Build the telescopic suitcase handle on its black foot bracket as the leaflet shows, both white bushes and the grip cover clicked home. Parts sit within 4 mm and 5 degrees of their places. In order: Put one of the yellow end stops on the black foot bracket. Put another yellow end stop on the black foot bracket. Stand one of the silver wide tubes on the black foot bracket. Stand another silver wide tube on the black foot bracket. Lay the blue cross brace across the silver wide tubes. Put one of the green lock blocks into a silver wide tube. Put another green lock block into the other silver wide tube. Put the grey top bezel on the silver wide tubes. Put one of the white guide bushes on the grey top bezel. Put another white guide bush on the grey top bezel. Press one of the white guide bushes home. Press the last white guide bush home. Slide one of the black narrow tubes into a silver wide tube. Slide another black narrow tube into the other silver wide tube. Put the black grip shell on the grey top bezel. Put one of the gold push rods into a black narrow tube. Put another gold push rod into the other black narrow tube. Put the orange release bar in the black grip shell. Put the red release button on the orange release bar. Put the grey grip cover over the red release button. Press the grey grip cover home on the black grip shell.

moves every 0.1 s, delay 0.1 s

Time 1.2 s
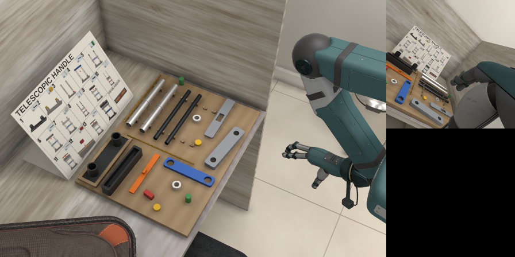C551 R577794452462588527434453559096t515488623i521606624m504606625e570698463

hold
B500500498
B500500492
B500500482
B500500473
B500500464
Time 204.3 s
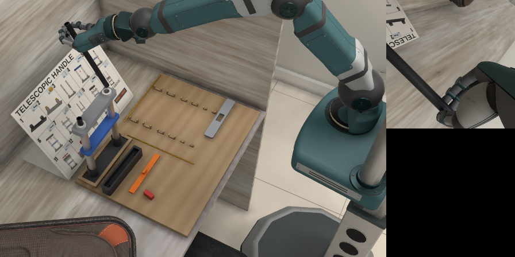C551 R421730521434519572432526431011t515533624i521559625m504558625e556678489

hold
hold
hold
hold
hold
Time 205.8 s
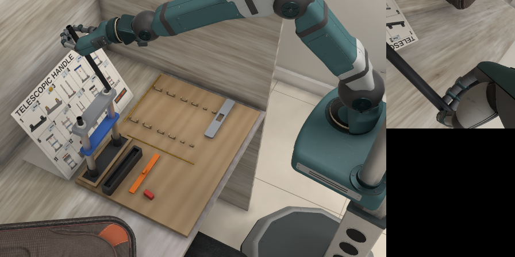C551 R422731519433519572433526430011t515533624i521559625m504558625e557678488

R496503500
R494503500
R493502501
R493503500
R494502501
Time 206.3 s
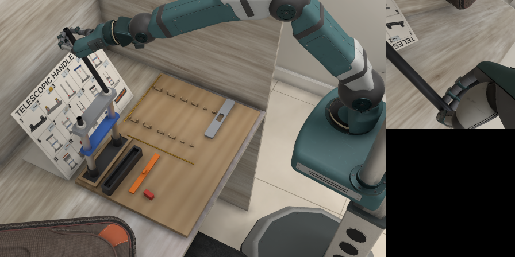C551 R420733519433519572433526430011t515533624i521559625m504558625e555679488

R496503500
R498502500
R499502500
R500502500
Rt499514495i500491497
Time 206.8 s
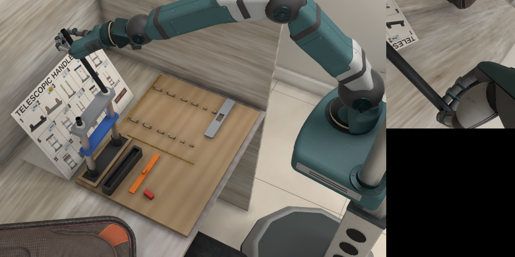C551 R418734519433519571433526430011t515533624i521559625m504558625e553681489

hold
hold
hold
hold
hold
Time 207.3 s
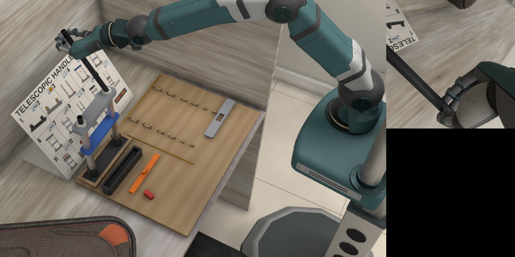C551 R418734519433519571433526430011t514533624i521558625m504558625e553681489

hold
hold
R508498499500500504500
R517497499501500508500
R525495498501500512500
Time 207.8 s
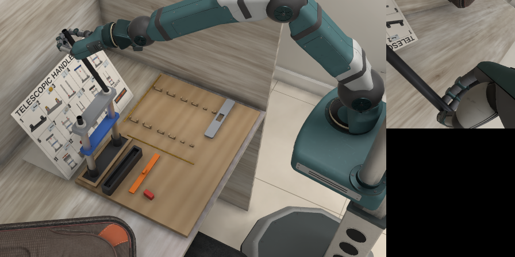C551 R420734519432517572432523430011t514533624i521558625m504558625e553680489

R528495499501501515500
R528497499501501516500
R527499499502501516500
R523499499502500514500
R518499499501500511500t501515495i499492497
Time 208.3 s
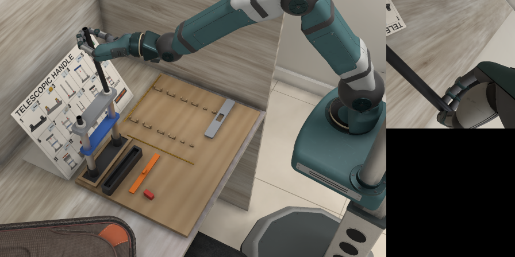C551 R434731517431497572428507431011t514533624i521558625m504558625e560675488

R510500500501500506500
R504501501
hold
hold
hold
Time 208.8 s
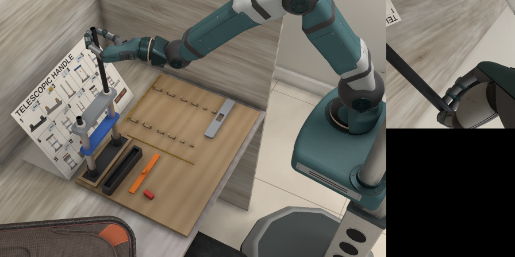C551 R437731517432491572427502431011t514533624i521558625m504558625e561674488

hold
R500500496501499501500
R500501492503499501500
R500503492
R500505494502499500500
R500506497
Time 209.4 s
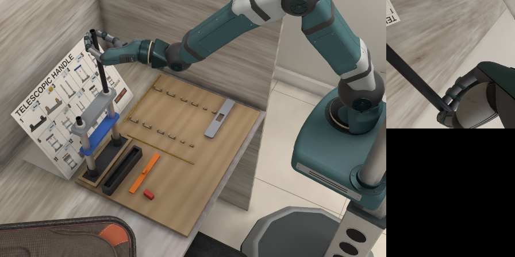C551 R437732515431489571428503431011t514533624i521558625m504558625e560675487

R500505499
hold
hold
hold
hold
R500501501
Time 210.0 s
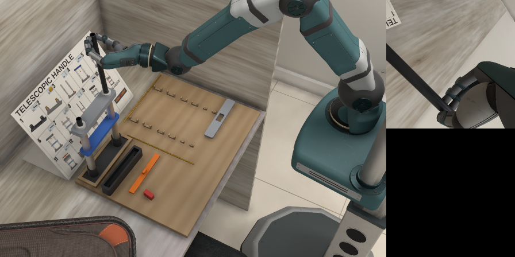C551 R437734514430488571428504430011t514533624i521558625m504558625e559675487

R501503502
R501507504499501501500
R502512505498501501500
R502518504
R503524503499500501500t502515495
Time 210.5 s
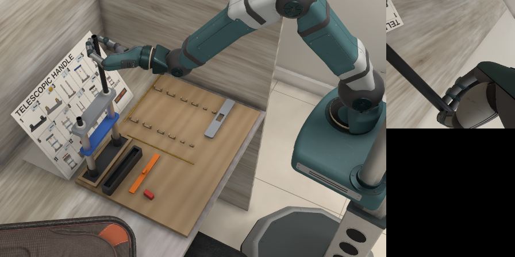C551 R438737516431489572428502431011t514533624i521558625m504558625e558677488

R502530502
R502535502
R501540502500500500500
R501545502
R500547501
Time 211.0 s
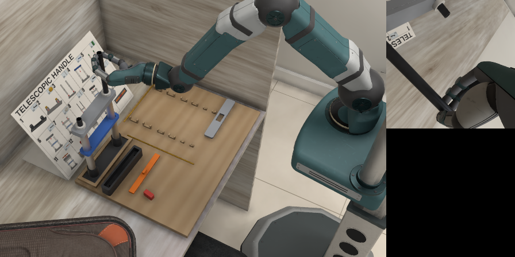C551 R439755517432489572427501431011t515533624i521558625m504558625e549684489

R501548500
R501547500500500500500
R501543500
R500536501
R500527500
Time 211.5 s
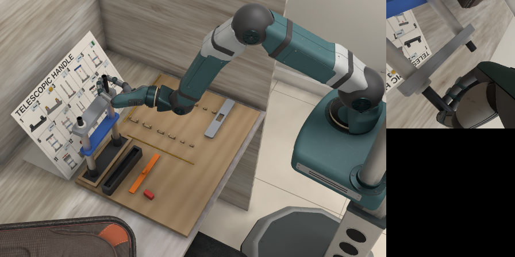C551 R439778517432489572427501431011t515533624i521558625m504558625e538700492

R501518500
R501510499t501511496i500494498m501495498
R500504500t500504499i500498499m500498499
Rt500499500i500501500m500501500
Rt500497500i500503500m499503500
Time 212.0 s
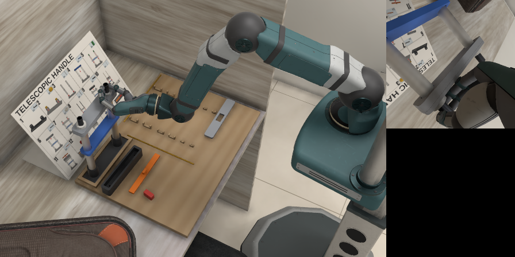C551 R439785517432489572427501431012t515532624i521559625m504559625e534707492

Rt500495500i500505500m500505500
Rt500491500i500510500m500511500
Rt500494500i500508500m500508500
Rt500497500m500505500
hold
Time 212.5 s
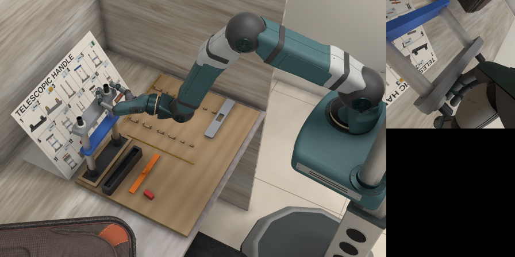C551 R439785517432489572427501431029t515524624i521568625m504568625e534707492

hold
hold
hold
hold
R503499497
R507497493500499500500
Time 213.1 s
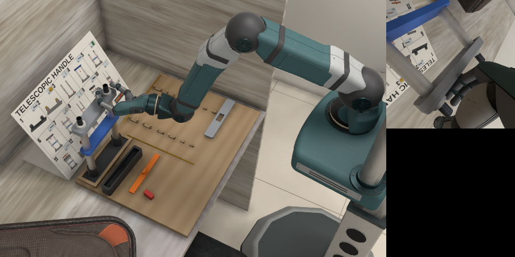C551 R439785517432489572427501431030t515524624i521569625m504569625e534707492

R513491487500498500500
R516485484500498500500
R515484486500498500500
R511487490
R505493495
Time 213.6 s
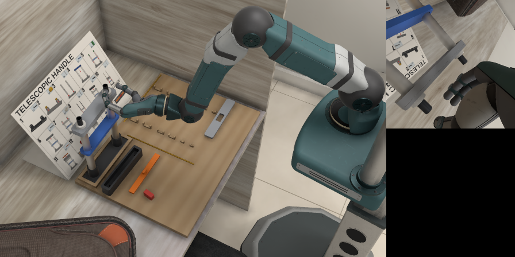C551 R445779510429489570429501429030t515524624i521569625m504569625e537700489

hold
R500500500500500500500
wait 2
Rt500496501i499506502m500496498
Rt500485502i498517502m501483486
Rt500473501i496529500m502476469
Rt500469498i495529497m502479460
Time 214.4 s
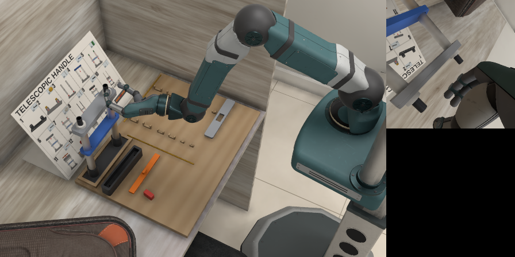C551 R446778509429489570430501429033t515522625i521572626m504567624e538698489

Rt501477497i496520497m501492468
Rm501498479
hold
hold
Rm500500498
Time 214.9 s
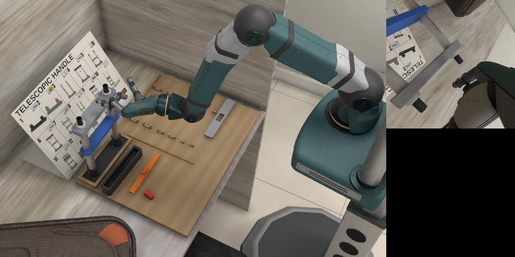C551 R446778509429489570430501429071t515488623i515604624m506544576e538698489

Rt500505501i500493501
R501501500498500500500t500511501i500487501
R502503500496500499500t500515501
R504505500492500498500t500513500i500494499
R507508500488500497500t500512500i500493499
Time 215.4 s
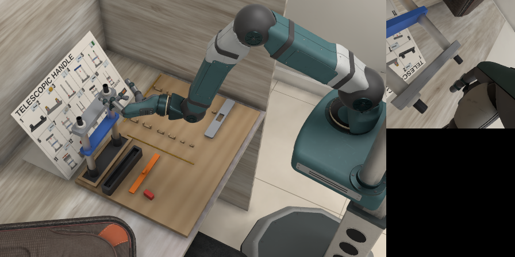C551 R446779509429490570430500429058t516495624i515593627m506544574e539698489

R509510500485500495500t500512500i500490500
R509512500482501494500t500506500i500490500
R509513500481501495500t500504500i500496500
R509513501481502495500
R509513501482502495500t500507499i500494499m500500498
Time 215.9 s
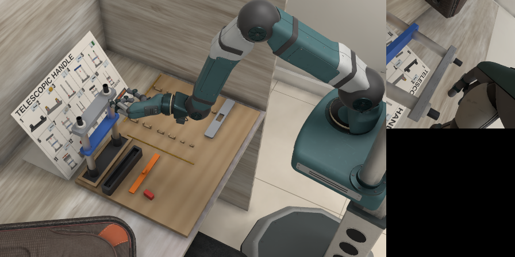C551 R450785509430516569429486431035t516512624i515580626m506544574e541695489

R509512501482503495500t499500500i500498500m500500499
R509513501482503495500t500507499i500491499m500500499
R509513501482504494500t500499500i500502500m500500501
R507512501482504494500i500503500
R506512500481505495500
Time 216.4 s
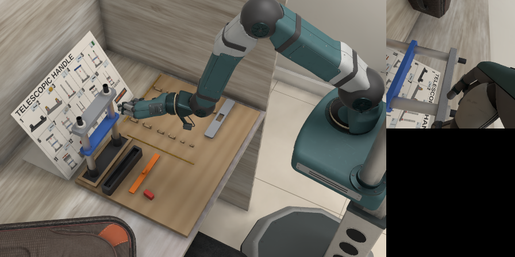C551 R455793509436543563424472442027t515517624i515574625m506544573e542693490

R504511499482505495500
R502510499482505495500
R500509499482506495500
R499509498482506495500
R499510498483506495500
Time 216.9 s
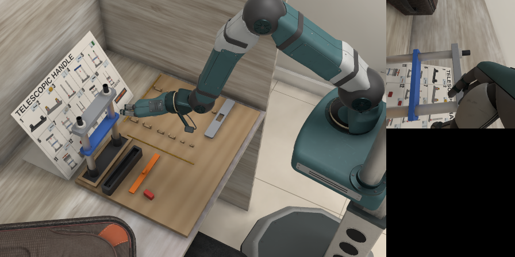C551 R457800509446567550416462460032t515515624i515579625m506544574e543692491

R499510498483507495500
R500510499483507495500
R499509499483508496500
R499510499483508496500
R499511498483509495500
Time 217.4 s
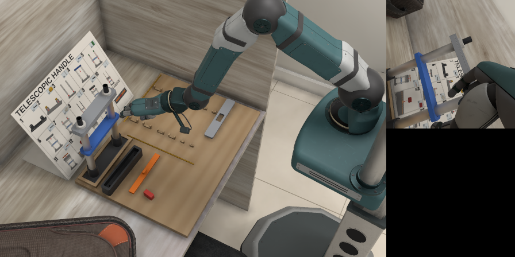C551 R457806507457584533410460483032t515515624i515579625m506544574e543692492

R498513497484509495500
R497516496484509495500
R494520494484509495500
R492524492484509495500
R491526490484509495500
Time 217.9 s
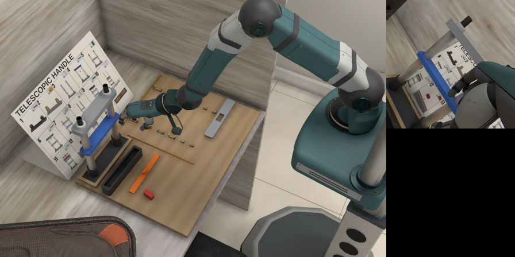C551 R456814505468594512406467509032t515515624i515579625m506544574e541695492

R491527490484510495500
R491527490484510495500
R491528489485510495500
R491528489485511494500
R491528490486511494500
